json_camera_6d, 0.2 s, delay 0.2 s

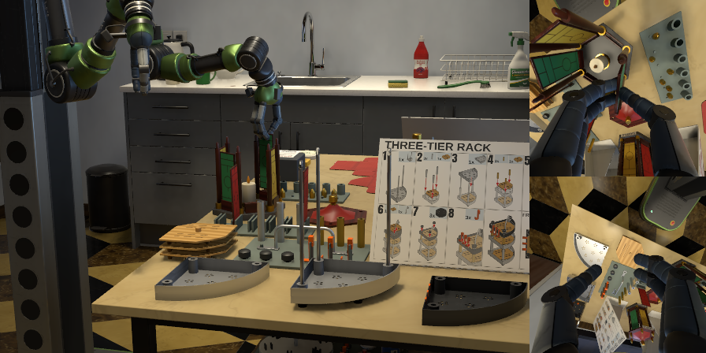R -270 -200 1884, 2 97 22, -22 -21 95, 45, tips 0 -31 145, 12 31 147, -12 31 147. L 4 -120 2415, -6 99 14, 73 -5 68, 0, tips 0 8 144, 12 -7 146, -12 -6 146. Base. Camera 639, -2 -97 -22
{"right": {"position": [-0.270, -0.200, 1.884], "rotation": [-0.976, 0.070, -0.206, -0.216, -0.211, 0.953], "gripper": 0.045, "thumb": [0.000, -0.031, 0.145], "index": [0.012, 0.031, 0.147], "middle": [-0.012, 0.031, 0.147]}, "left": {"position": [0.004, -0.120, 2.415], "rotation": [-0.684, -0.144, 0.715, 0.727, -0.050, 0.685], "gripper": 0.000, "thumb": [0.000, 0.008, 0.144], "index": [0.012, -0.007, 0.146], "middle": [-0.012, -0.006, 0.146]}, "base": [0.000, 0.000, 0.000]}

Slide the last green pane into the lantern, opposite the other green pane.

{"right": {"position": [-0.270, -0.200, 1.884], "rotation": [-0.976, 0.070, -0.206, -0.216, -0.211, 0.953], "gripper": 0.045, "thumb": [0.000, -0.032, 0.145], "index": [0.012, 0.030, 0.146], "middle": [-0.012, 0.030, 0.146]}, "left": {"position": [0.005, -0.113, 2.416], "rotation": [-0.684, -0.144, 0.715, 0.727, -0.050, 0.685], "gripper": 0.000, "thumb": [0.000, -0.014, 0.131], "index": [0.012, 0.011, 0.136], "middle": [-0.012, 0.012, 0.136]}, "base": [0.000, 0.000, 0.000]}
